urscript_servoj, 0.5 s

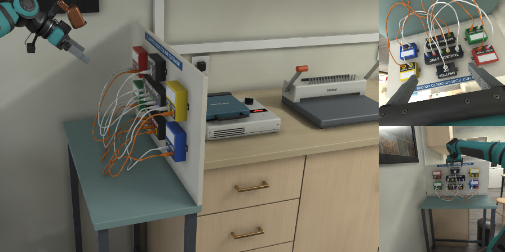R joints -9 -25 101 -32 65 42, 514 -38 381, 66 -38 -64, 50 87 0, 110. Base. Camera -421 -1255 797, 71 58 -40, 65 -76 3
servoj([-0.1526, -0.4398, 1.7624, -0.5536, 1.1343, 0.7332])
rq_move(0)
set_base([0.000, 0.000, 0.0000])

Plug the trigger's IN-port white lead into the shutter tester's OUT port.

halt
